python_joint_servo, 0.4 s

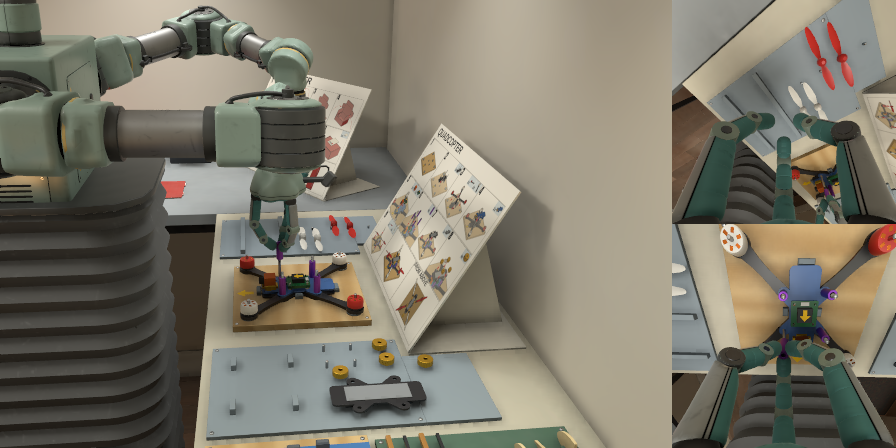R joints 91 10 -96 107 -123 100 5, 409 32 91, 1 1 -100, -48 -88 -2, 7, tips 0 -12 146, 9 5 146, -10 6 146. L joints 105 57 -108 113 -115 98 22, 448 304 130, 0 0 -100, 100 -5 0, 25, tips 0 21 147, 18 -10 147, -18 -10 146. Torso joints 360. Base. Camera 364 -1097 572, 12 92 -37, 99 -12 2
right.servo_j([1.586, 0.172, -1.683, 1.868, -2.147, 1.747, 0.090])
right.gripper.move(0.007)
right.move_thumb(0.000, -0.012, 0.146)
right.move_index(0.009, 0.005, 0.146)
right.move_middle(-0.010, 0.006, 0.146)
left.servo_j([1.833, 0.998, -1.889, 1.974, -2.009, 1.711, 0.378])
left.gripper.move(0.025)
left.move_thumb(0.000, 0.021, 0.147)
left.move_index(0.018, -0.010, 0.147)
left.move_middle(-0.018, -0.010, 0.146)
torso.move(0.360)
base.move(0.000, 0.000, 0.000)

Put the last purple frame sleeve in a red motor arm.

right.servo_j([1.574, 0.173, -1.691, 1.867, -2.157, 1.738, 0.093])
right.gripper.move(0.000)
right.move_thumb(0.000, -0.003, 0.142)
right.move_index(-0.003, -0.002, 0.139)
right.move_middle(0.003, -0.001, 0.139)
left.gripper.move(0.026)
left.move_index(0.018, -0.010, 0.146)
